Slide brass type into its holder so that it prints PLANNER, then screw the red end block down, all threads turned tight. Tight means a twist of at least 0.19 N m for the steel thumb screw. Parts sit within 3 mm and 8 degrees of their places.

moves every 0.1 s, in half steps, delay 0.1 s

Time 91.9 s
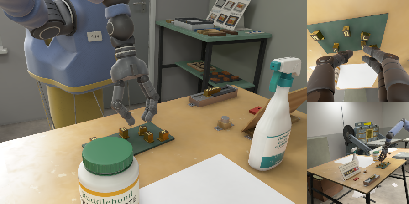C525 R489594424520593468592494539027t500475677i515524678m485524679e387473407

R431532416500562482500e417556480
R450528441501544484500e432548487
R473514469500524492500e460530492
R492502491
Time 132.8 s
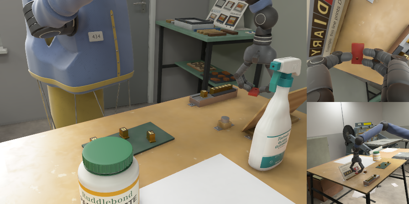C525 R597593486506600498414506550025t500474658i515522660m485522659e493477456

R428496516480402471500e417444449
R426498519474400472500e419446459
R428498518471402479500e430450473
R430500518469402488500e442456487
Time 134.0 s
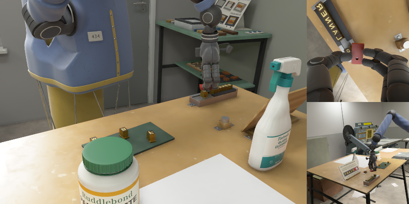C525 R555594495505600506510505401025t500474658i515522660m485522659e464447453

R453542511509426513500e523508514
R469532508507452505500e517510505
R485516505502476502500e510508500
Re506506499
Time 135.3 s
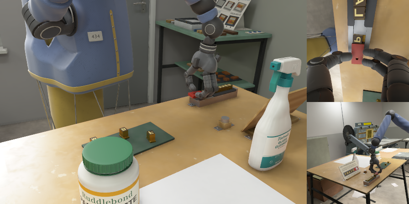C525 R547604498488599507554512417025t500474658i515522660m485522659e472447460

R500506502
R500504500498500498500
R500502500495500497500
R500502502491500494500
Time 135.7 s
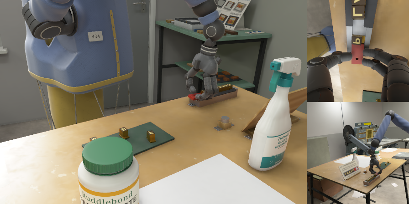C525 R547606497488599505554511417025t500474658i515522660m485522660e475448463

R501502504488500492500
R499502506488500492500
R497502507491500494500
R499500506493500495500
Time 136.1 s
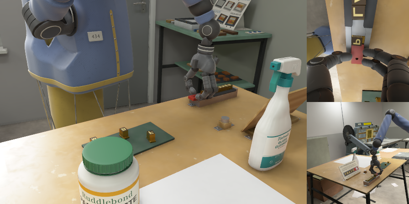C525 R547606498493600497554502416025t500474659i515521659m485521659e476446466

R503498506
R508498511
R513498514
R517498515
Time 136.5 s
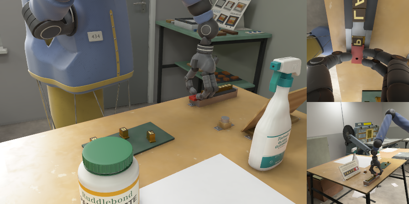C525 R548606499494600495554499416025t500474659i515521660m485521660e477446469

R517498515
R517498515
R517498515e515506513
R517498513e515506513
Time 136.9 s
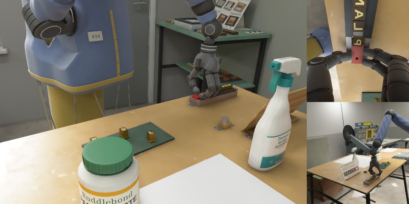C525 R552606501494600495554499416025t500474659i515521660m485521660e479447471

R515498513m500498500e514506509
R510498510e511508504
R505498507e507506503
hold
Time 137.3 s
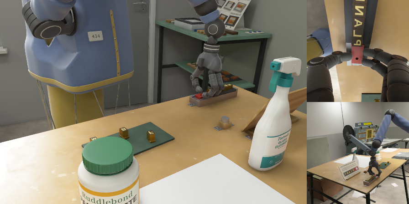C525 R555606503494600495554499416025t500474659i515521660m485521660e482447473

Rt500504498i500496498
R501498504
hold
hold
hold
R498498502
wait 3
R496498501
hold
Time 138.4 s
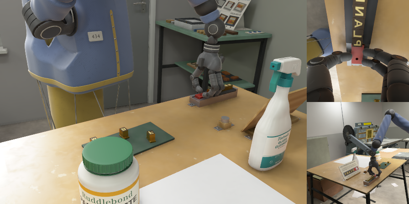C525 R555606503494600495554499416025t500474659i515521660m485521660e482447473

hold
R498498502
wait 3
Rt500502499i500498499m500499500
Rt500500499i500499500m500499500
Rt500498500i500502500m500502500
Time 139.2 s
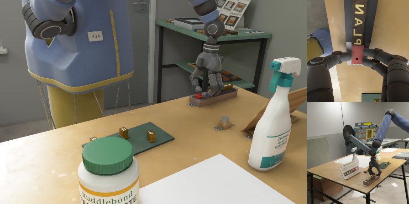C525 R554606503494600495554499416025t500474659i515521660m485521660e481447473

Rt500497500i500503500m500503500
Rt500495500i500505500m500505500
Rt500497500i500506500m500506500
hold
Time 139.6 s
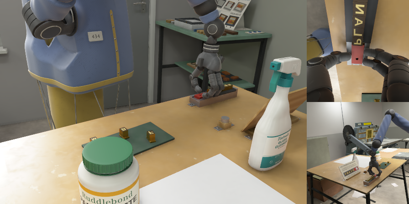C525 R554606503494600495555499416032t500470658i515525660m485525660e481447473

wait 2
Rt500501500
R500496502
R500492502
R500476500
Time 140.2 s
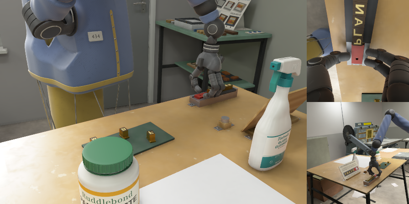C525 R554606503494600495554499416036t500470658i515528660m485528660e481447473

R499452496500502500500
R504440479500514498500
R510444449499532494500
R516460417500548490500
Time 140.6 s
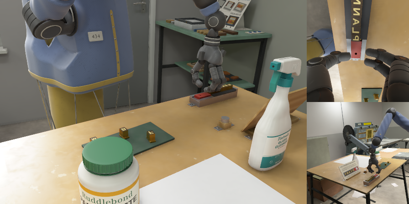C525 R555598501495600495551499414035t500470658i515528660m485528660e476443472

R524480391502564487500e458516423
R525498379502572489500
R527508377503574493500
R528520382504570499500e493570414
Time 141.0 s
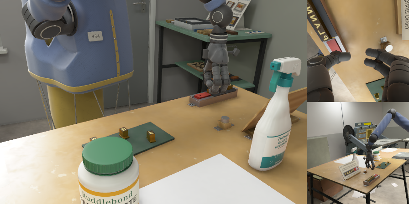C525 R559593479501600497510497400035t500470658i515528660m485528660e467445457

R525534397502562502500e503600400
R519536421500548502500e505600411
R509522453500528500500
R503506485498512500500
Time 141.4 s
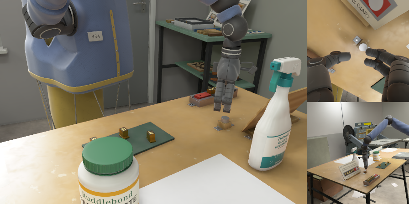C525 R563600456500600501464500407036t500470658i515528660m485528660e465463438

R500496502498504500500
R501498506
hold
hold
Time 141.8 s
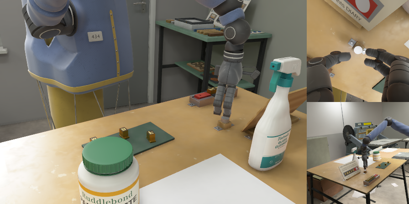C525 R563601454500600500459500409036t500470658i515528660m485528660e465465436

hold
hold
R501496506
hold
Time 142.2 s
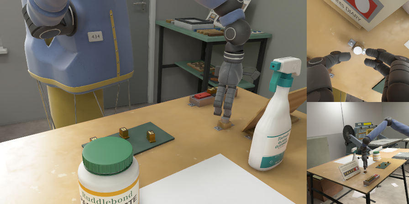C525 R564601453500600500459500409036t500470658i515528660m485528660e465465436

hold
hold
R496500503
R494504503
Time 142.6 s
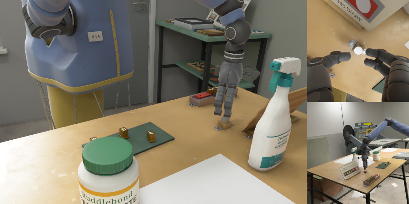C525 R564601454500600500459500409036t500470658i515528660m485528660e465465437

R494508503
R494514503
R497518505
R499520504
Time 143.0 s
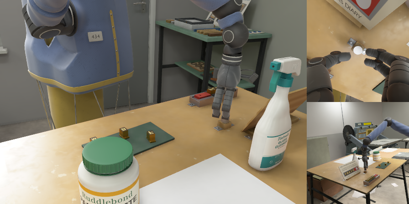C525 R562604454500600500459500409036t500470658i515528660m485528660e465466436

R500518502
R500514502
R500508502
R499504504
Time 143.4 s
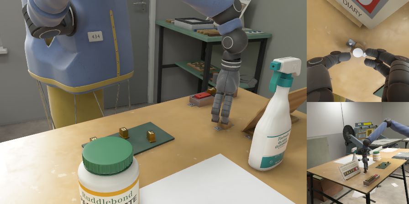C525 R563608454500600500459500409036t500470658i515528660m485528660e466469435

hold
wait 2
Rt500505500i500495500m500495500
hold
Rm500495500
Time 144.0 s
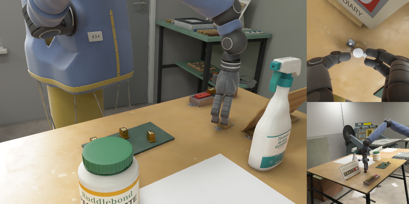C525 R562608454500600500459500409034t500471658i515528660m485528660e466469434

Rt500503500i500495500m500495500
Ri500495500m500495500
Rt500502500i500495500m500495500
Rt500503500i500501500m500495500
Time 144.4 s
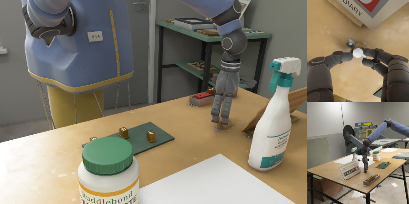C525 R562608454500600500459500409023t500476658i515522660m485521660e466469434

Rt500498500i500501500m500495500
Rt500498500m500495500
Rm500495500
Rm500495500
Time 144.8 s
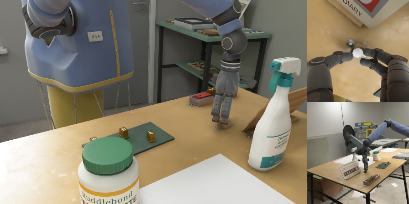C525 R562608454500600500459500409021t500476659i515522660m485515660e466469434

Rm500495500
Rm500495500
Rt500503500i500499500m500500499
Rt500505499i500497499m500499499
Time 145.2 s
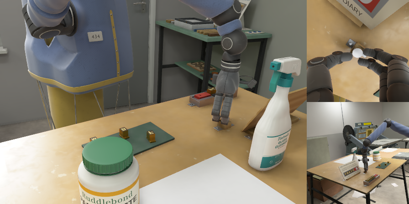C525 R562608454500600500459500409019t500475659i515522660m485510660e466469434

Rt500507500i500495500m500497500
Rt500502500i500499500m500500501
Rt500502499i500498499m500499500
Rt500504497i500496497m500499498
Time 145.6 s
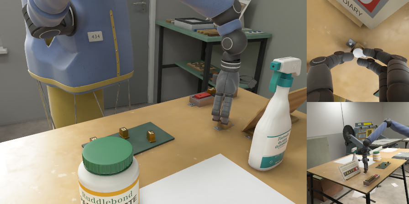C525 R562608454500600500459500409014t500478659i515522661m485508660e466469434

Ri500495497m500498498
R500496502t500506498i500494498m500497499
R500492502t500505498
R500484502
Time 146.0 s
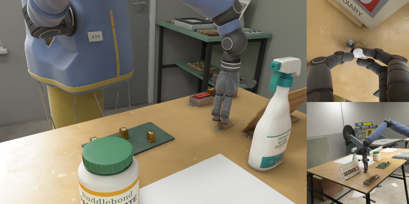C525 R562608454500600500459500409013t500479658i515522660m485507658e466469434

R499474504
R499470504
R500472502t500505498i500492498m500499500
R498466511500494500500
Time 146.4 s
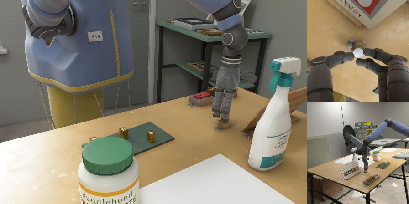C525 R562604454500600500459500409012t500479659i515522660m485505658e465467435

R491450526500482500500
R480446555497458496500
R469460590497430494500
R460482616497410496500e497448545
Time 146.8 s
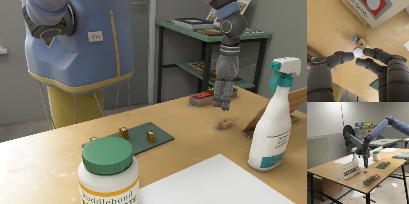C525 R561595459501600500474500403011t500479659i515521661m485504658e462460438

R457498625498402500500e511454555
R459512622498402502500e521466553
R461524616501408506500e532482549
R469524590503428506500e530492539
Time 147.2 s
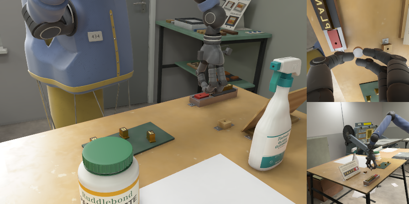C525 R553594485503600499542498409011t500479659i515521661m485504658e463449450

R480512555503456504500e516496521
R491502526502480502500
hold
hold
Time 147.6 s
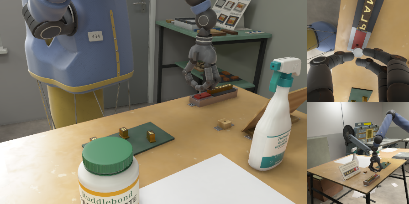C525 R548598498500600500572500431011t500479659i515521661m485504658e467447456

R500498502
R499498504500500500500
R501498506
R504500509500500502500
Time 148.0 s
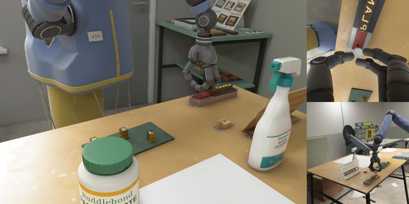C525 R548598498500600500572500431011t500479659i515521661m485504658e467447456

R506502511
R509504513498500502500
R506504511498500502500
R502504508
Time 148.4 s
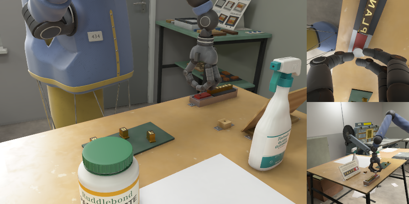C525 R550599499498600500572501431011t500479659i515521661m485504658e470448458

R498504502
R498506502
R500506502
R500504502
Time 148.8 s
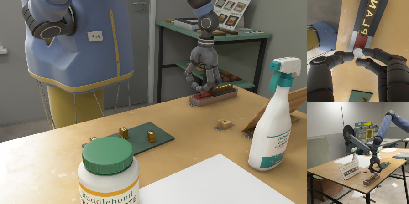C525 R550600500498600500572502431011t500479659i515521661m485504658e471449458

R500502502
hold
hold
hold
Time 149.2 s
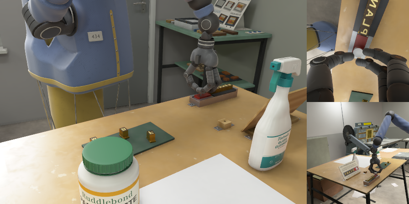C525 R550601500498600500572502431011t500479659i515521661m485504658e472449458

R498494502
R498490502
R498486502
R498488502
R501492504
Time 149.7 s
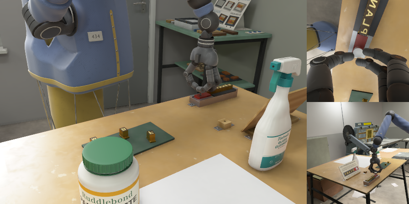C525 R550600500498600500572502431011t500479659i515521661m485504658e471448458

R501496504
hold
hold
R498498502498500500500
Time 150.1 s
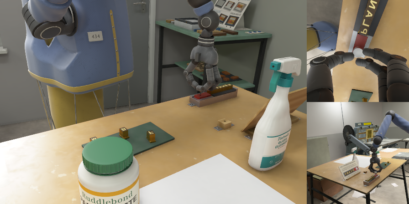C525 R550599500498600500572502431011t500479659i515521661m485504658e471448458

R498498500496500501500
R498500500
R500504502
R500506502
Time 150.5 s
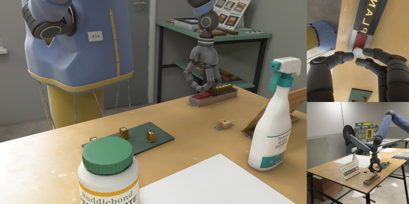C525 R549600499497600499572501431011t500479659i515521661m485504658e471448459

R501504504
R501504504
R499504504
R498502502
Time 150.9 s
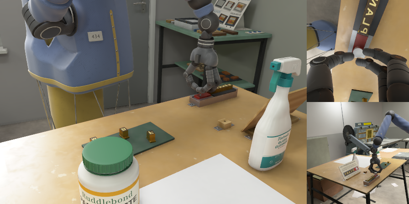C525 R550601499497600499572501431011t500479659i515521661m485504658e472449459

R500500502
hold
hold
R501502504
R501508504
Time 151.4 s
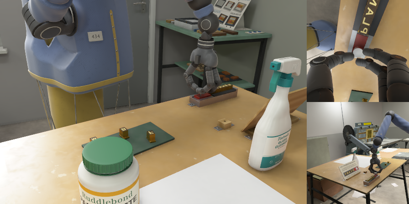C525 R550601499497600499572501431011t500479659i515521661m485504658e472449459

R501510504
R500506502500502498500
R499502504500518498500
R499502504500540498500
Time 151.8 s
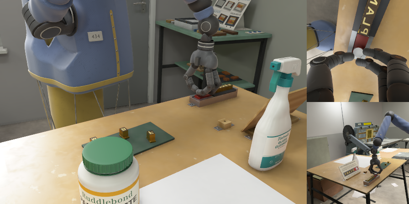C525 R550603500498600499572501431011t500479659i515521661m485504658e473450458

R499500506500566498500e501522475
R498500509500586498500i500492496
R500500508500596498500
R502500508502600498500e499534464
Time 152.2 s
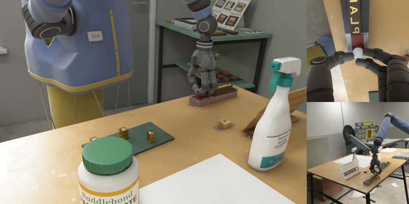C525 R549603501499600500535500406011t500479659i515521661m485504658e473454453

R504500507502600498500
R504500507502598498500
R505500507502600498500
R507500505502600500500e503534473
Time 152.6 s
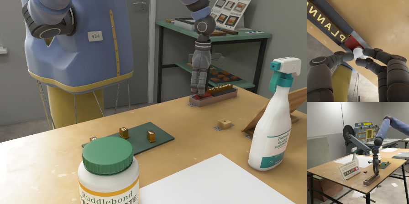C525 R549603502501600501465502406011t500479659i515521661m485504658e472461446

R509498504502600502500
R509498502504600501500
R508498500504600499500e501536471
R508498498504602501500e502532477
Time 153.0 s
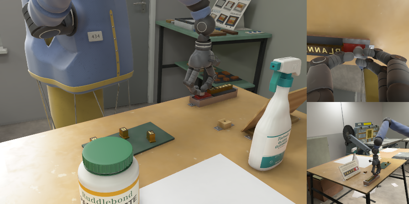C525 R550604504503600503412504453011t500479659i515521661m485504658e472468440

R509498496505602503500e504532479
R509498496505604503500e504536479
R507498495503604504500e504536481
R505500495503602506500e504536481
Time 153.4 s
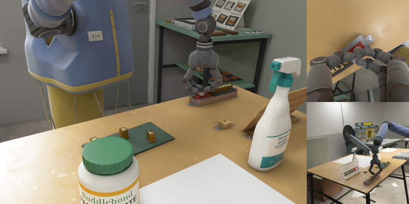C525 R552603504505600503404504526011t500480659i515521661m485504658e473474436

R505500493505602505500
R503498493505604503500e502534479
R500498492503604504500
R500500492505604505500e501532484
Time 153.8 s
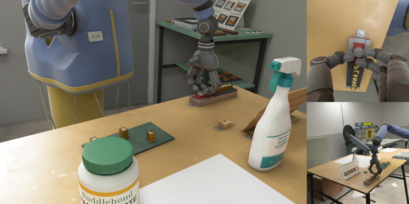C525 R554603502505600503447500585011t500480659i515522661m485504658e473481432

R498500492505602505500
R496498493503600504500
R497500494503600504500e499532482
R495498495505598503500
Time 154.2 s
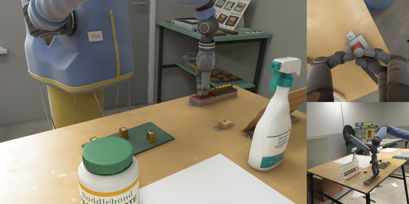C525 R554604501505600503520496598010t500480659i515522661m485504658e473487428

R495498497505598503500e497530482
R493500497505598505500
R494500499505598505500e497526486
R494500499505596503500
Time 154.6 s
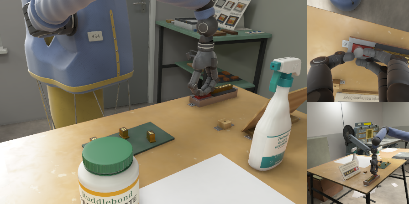C525 R553603499504600503580495559010t500480659i515522661m485504658e472493425

R494500501503596504500
R494500501503586504500e497506496
R496500503503566504500e494466509
R498498502502540502500e492458512
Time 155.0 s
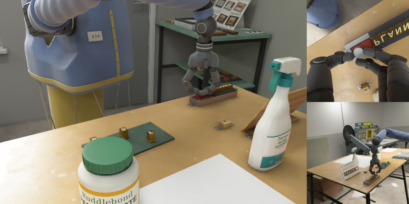C525 R551604499504600503600496495011t500480659i515521661m485504658e472496424

R500498502500518500500
hold
hold
R500498502500496500500t500504499i500494497
